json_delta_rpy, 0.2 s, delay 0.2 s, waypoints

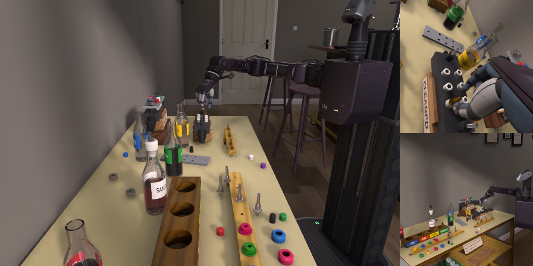R 526 -277 931, 1 2 -100, 85 53 2, 13, tips 13 21 104, 13 58 105, 5 36 61, -9 34 54, -19 34 48. Base. Camera 870 830 1245, -26 -90 -35, -96 28 -1

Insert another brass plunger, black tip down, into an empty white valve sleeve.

{"arm": {"position": {"x": -22.9, "y": 26.9, "z": 5.7}, "rotation": {"roll": -0.4, "pitch": 0.1, "yaw": -12.0}, "grip": 0.18, "thumb": {"thumb_x": 0.0, "thumb_y": -1.2, "thumb_z": 0.0}, "index": {"index_x": -0.1, "index_y": 0.7, "index_z": 0.0}, "middle": {"middle_x": 0.0, "middle_y": 0.1, "middle_z": 1.1}, "ring": {"ring_x": 0.0, "ring_y": 0.2, "ring_z": 0.5}, "little": {"little_x": 0.1, "little_y": 0.4, "little_z": 1.2}}, "base": {"forward": 0.0, "left": 0.0, "turn_left": -0.1}}
